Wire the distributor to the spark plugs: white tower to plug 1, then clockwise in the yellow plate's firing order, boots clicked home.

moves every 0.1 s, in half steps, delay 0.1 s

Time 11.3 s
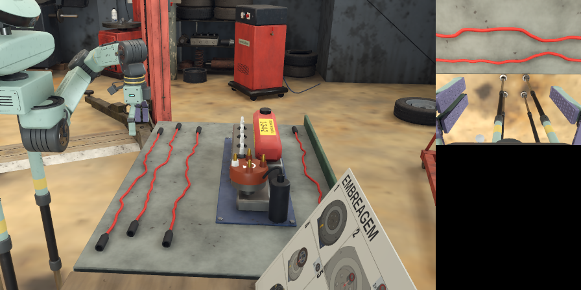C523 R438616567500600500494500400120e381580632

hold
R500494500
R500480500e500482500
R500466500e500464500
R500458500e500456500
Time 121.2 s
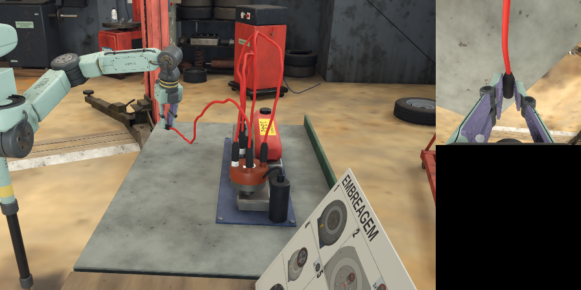C523 R458623601490597521414502449017e376578603

hold
hold
hold
hold
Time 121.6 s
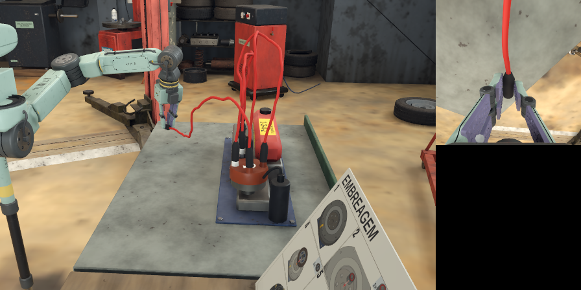C523 R458623601490597521414502449017e376578603

hold
hold
hold
hold
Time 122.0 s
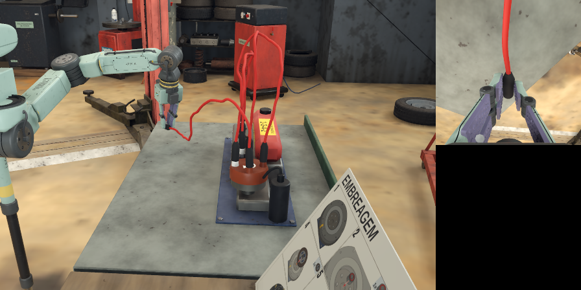C523 R458623601490597521414502449017e376578603

hold
hold
hold
hold
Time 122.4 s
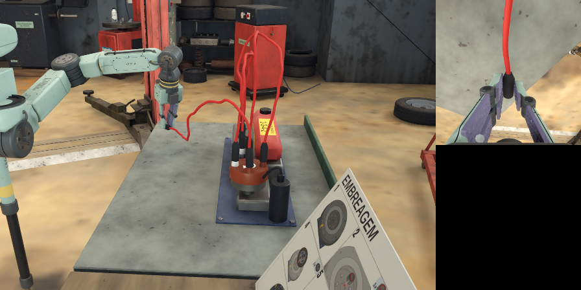C523 R458623601490597521414502449017e376578603

hold
R502496499497500499500
R511478496486498490500
R525458492475496483500
R540460487470496478500
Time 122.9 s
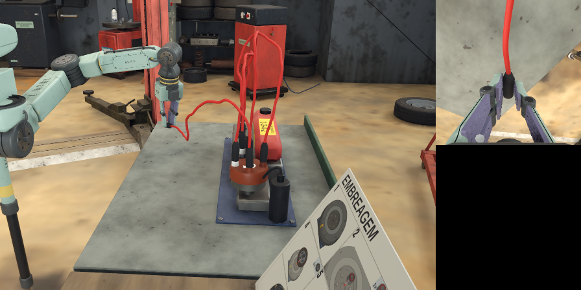C523 R460619600496599512415502448017e376579603

R555474482469496477500
R563488479469496477500e522528503
R566492478467496477500e528530501
R566492478469496477500e523532501
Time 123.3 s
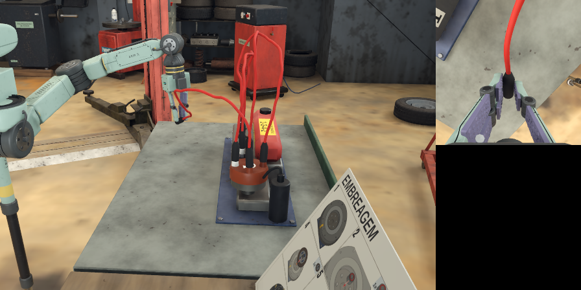C523 R473615596512599488417503444017e381585604

R566492478469494477500e523536501
R565486479468494475500e523534501
R561480482469496477500
R561474482469496477500
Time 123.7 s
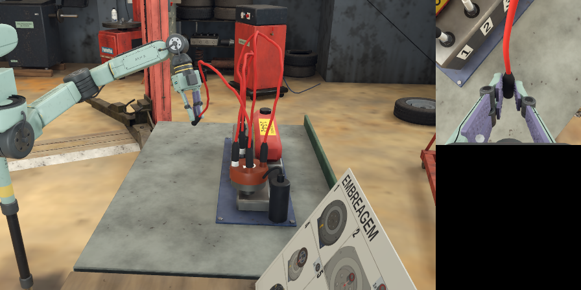C523 R487612591529590467419504441017e386592603

R561472480467496477500
R561468480467496475500
R559466481468494475500e522528495
R556466479469494477500e519526494
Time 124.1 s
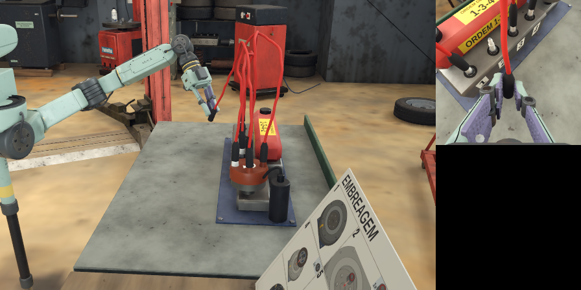C523 R500605587544573448422503438017e392598602

R556468477469496477500e527530491
R558476472469496477500e524540490
R557484469467494477500e523548492
R551494469472496480500
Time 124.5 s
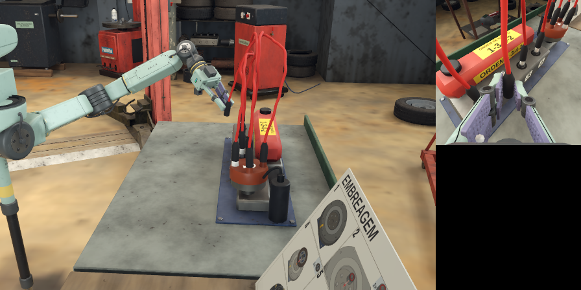C523 R512600581556552435424501435017e398606600

R541502472477496482500
R535512472485498488500
R527516472
R516512480497500499500
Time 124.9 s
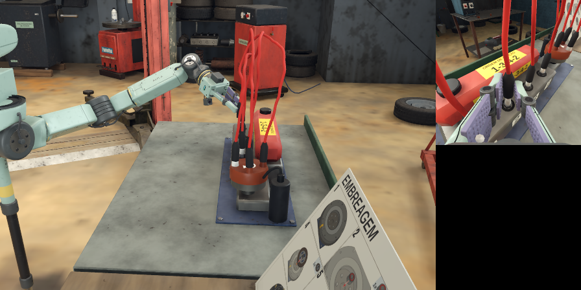C523 R519601575561539431425500434017e402614597

hold
R500500500
hold
hold
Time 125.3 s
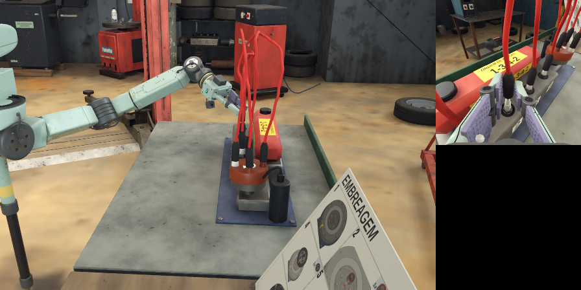C523 R520602574561539431425499434017e402614597

hold
hold
hold
R500508500499500498500
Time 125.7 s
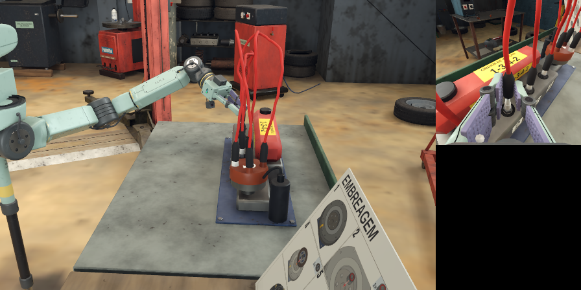C523 R520602574561539431425499434017e402614597

R501516502
R501520502
R500518500
R500518500
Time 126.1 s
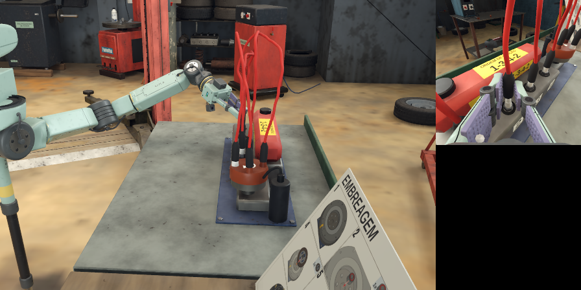C523 R520605574561538431425500434017e401617597

R500518500e492506503
R500518500
R498518501
R500526500
